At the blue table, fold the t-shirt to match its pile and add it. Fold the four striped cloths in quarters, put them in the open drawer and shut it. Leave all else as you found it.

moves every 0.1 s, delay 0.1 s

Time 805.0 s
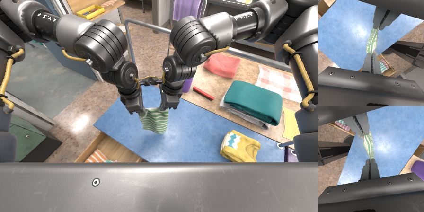C558 R504607316480598498486500599003e576525330 L484607313517598502513500401003e416523328 E500558

hold
hold
hold
hold
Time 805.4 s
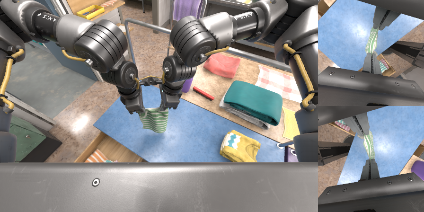C558 R504607316480598498486500599003e576525330 L484607313517598502513500401003e416523328 E500558

hold
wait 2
B500500505
B500500514
B500500525
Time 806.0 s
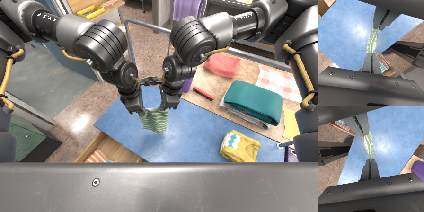C558 R504607316480598498486500599003e576525330 L484607313517598502513500401003e416523328 E500558

B500500534
R498500500 B500500543
R498500500 L497500499 B500500551
B500500558
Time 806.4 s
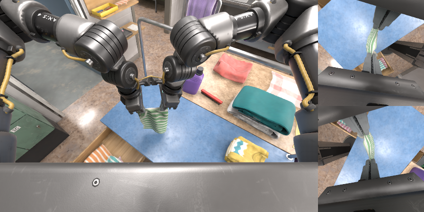C558 R504607316480598498486500599003e575525330 L484607313517599502513500401003e416523328 E500558

B500500564
B500500570
R500500499 B500500576
B500500577
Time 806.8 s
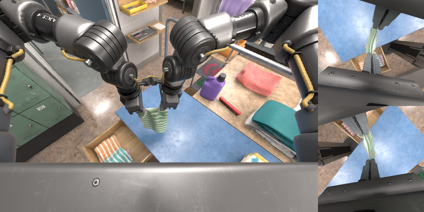C558 R504607316480598498486500599003e575525330 L484607313517598502513500401003e416523328 E500558

R499500499 B500500579
B500500580
B500500580
B500500578
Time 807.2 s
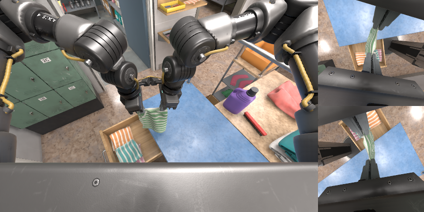C558 R504607316480598497486500599002e575525330 L484607313517598502513500401003e416523328 E500558

B500500575
L500499500 B500500572
Le500496499 B500500566
B500500559
